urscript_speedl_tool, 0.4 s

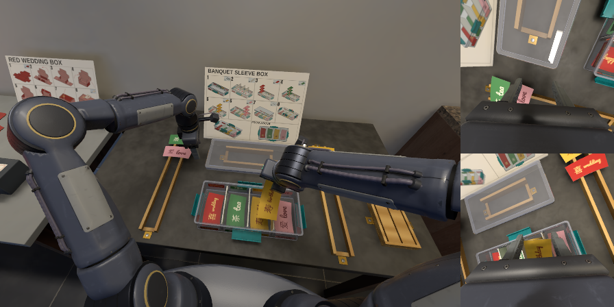R 143 519 341, 5 89 45, 92 14 -37, 58. L -126 564 511, 7 99 8, 5 8 -100, 63. Base. Camera 654, 0 76 65, 100 0 0

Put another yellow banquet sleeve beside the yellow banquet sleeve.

speedl(in_tool([-0.043, -0.063, -0.002, 0.11, 0.05, -0.36]), a=5) # right
rq_move(134) # right
speedl(in_tool([-0.080, -0.076, 0.071, -0.19, -0.11, 0.60]), a=5) # left
rq_move(110) # left
set_base([0.000, 0.000, 0.000])
